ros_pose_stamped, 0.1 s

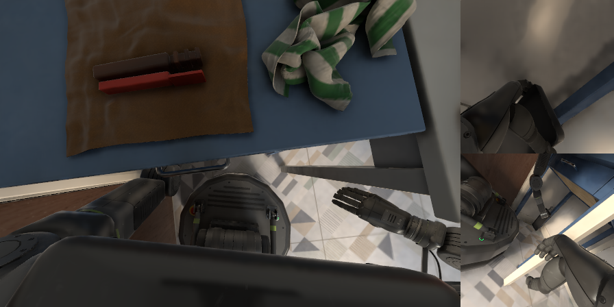R 200 -355 437, 8 19 -98, 38 90 21, 50, tips 15 14 124, 21 79 125, 4 79 125, -13 79 122, -27 82 110. L 611 409 301, 87 44 -21, 45 -89 -1, 96, tips 16 26 116, 21 -117 117, 5 -116 120, -12 -115 118, -29 -110 98. Base. Head 5 55. Camera 303 5 969, 7 5 -100, 7 -100 -5
right_pose: {position: {x: 0.2001, y: -0.3546, z: 0.4374}, orientation: {x: 0.199, y: 0.974, z: 0.103, w: 0.020}}
right_gripper: {position: 0.0501}
right_thumb: {thumb_x: 0.0147, thumb_y: 0.0141, thumb_z: 0.1243}
right_index: {index_x: 0.0211, index_y: 0.0790, index_z: 0.1252}
right_middle: {middle_x: 0.0041, middle_y: 0.0792, middle_z: 0.1254}
right_ring: {ring_x: -0.0125, ring_y: 0.0794, ring_z: 0.1218}
right_little: {little_x: -0.0274, little_y: 0.0816, little_z: 0.1097}
left_pose: {position: {x: 0.6112, y: 0.4085, z: 0.3011}, orientation: {x: -0.758, y: -0.176, z: -0.609, w: 0.150}}
left_gripper: {position: 0.0960}
left_thumb: {thumb_x: 0.0157, thumb_y: 0.0260, thumb_z: 0.1163}
left_index: {index_x: 0.0214, index_y: -0.1168, index_z: 0.1170}
left_middle: {middle_x: 0.0046, middle_y: -0.1155, middle_z: 0.1203}
left_ring: {ring_x: -0.0117, ring_y: -0.1150, ring_z: 0.1176}
left_little: {little_x: -0.0285, little_y: -0.1104, little_z: 0.0981}
base: {forward: 0.0000, left: 0.0000, turn_left: 0.000}
head: {pan: 0.087, tilt: 0.958}

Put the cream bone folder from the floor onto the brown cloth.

right_pose: {position: {x: 0.2000, y: -0.3546, z: 0.4375}, orientation: {x: 0.199, y: 0.974, z: 0.103, w: 0.021}}
right_thumb: {thumb_x: 0.0147, thumb_y: 0.0138, thumb_z: 0.1243}
right_index: {index_x: 0.0210, index_y: 0.0791, index_z: 0.1252}
right_middle: {middle_x: 0.0042, middle_y: 0.0789, middle_z: 0.1253}
right_ring: {ring_x: -0.0125, ring_y: 0.0796, ring_z: 0.1218}
right_little: {little_x: -0.0273, little_y: 0.0818, little_z: 0.1096}
left_pose: {position: {x: 0.6118, y: 0.4085, z: 0.3028}, orientation: {x: -0.758, y: -0.175, z: -0.610, w: 0.150}}
left_thumb: {thumb_x: 0.0111, thumb_y: 0.0082, thumb_z: 0.1223}
left_index: {index_x: 0.0209, index_y: -0.0948, index_z: 0.1240}
left_middle: {middle_x: 0.0050, middle_y: -0.1018, middle_z: 0.1224}
left_ring: {ring_x: -0.0115, ring_y: -0.1028, ring_z: 0.1213}
left_little: {little_x: -0.0285, little_y: -0.1105, little_z: 0.0984}
